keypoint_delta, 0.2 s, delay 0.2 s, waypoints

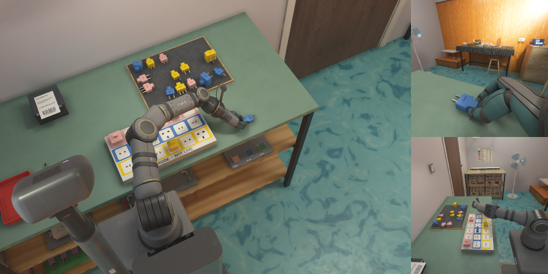R 114 1404 924, 61 72 32, 47 0 -88, 6, tips 14 25 105, 13 50 105, 5 37 61. Base. Camera 1415, -2 85 52, 100 3 0

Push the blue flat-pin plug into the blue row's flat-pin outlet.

R500450500503500495497500505t501516494i503484493m500500496 B500501500
